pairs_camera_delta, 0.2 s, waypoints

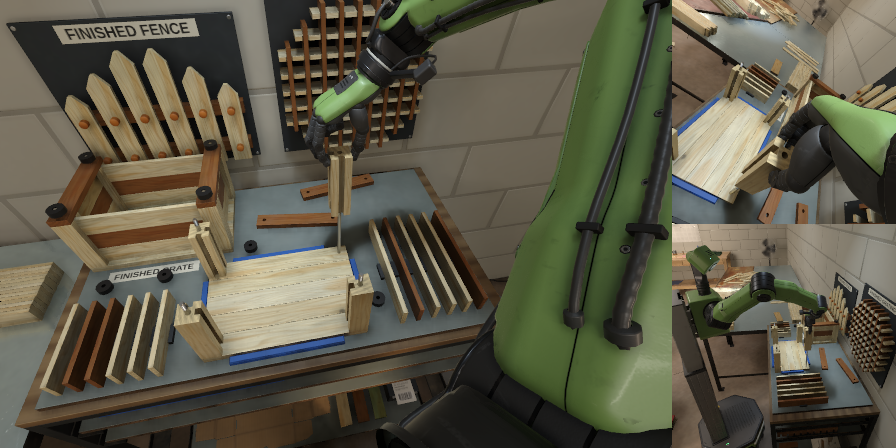R 5 -120 565, 0 70 72, -98 13 -13, 33, tips 15 21 124, 23 69 125, 7 69 125, -10 43 56. Base. Head -35 47. Camera 1476, 0 -68 -73

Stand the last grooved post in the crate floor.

position x=+0 y=+10 z=+9 rotation rx=-0.1 ry=+0.0 rz=+0.0 grip=-15 thumb thumb_x=+1 thumb_y=+13 thumb_z=-3 index index_x=-1 index_y=-7 index_z=-1 middle middle_x=+0 middle_y=-6 middle_z=-2 ring ring_x=+0 ring_y=+0 ring_z=+0 | base forward=+0 left=+0 turn_left=+0.0
